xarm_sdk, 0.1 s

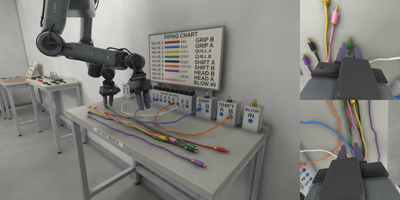R 313 -324 98, 12 -20 -97, -86 -51 0, 27. L 122 1 29, -12 21 -97, 88 47 -1, 27. Base. Camera 215 -1103 344, 15 95 -26, 99 -16 -3
right.set_servo_cartesian([313.1, -323.8, 98.5, -179.7, -13.7, -59.5])
right.set_gripper_position(240)
left.set_servo_cartesian([122.3, 1.5, 29.5, -179.5, -14.3, 118.0])
left.set_gripper_position(240)
base.move(0.0, 0.0, 0.0)

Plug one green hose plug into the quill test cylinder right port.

right.set_servo_cartesian([313.0, -323.5, 98.4, -179.7, -13.7, -59.5])
left.set_servo_cartesian([121.2, 1.4, 16.5, -179.8, -14.1, 118.0])
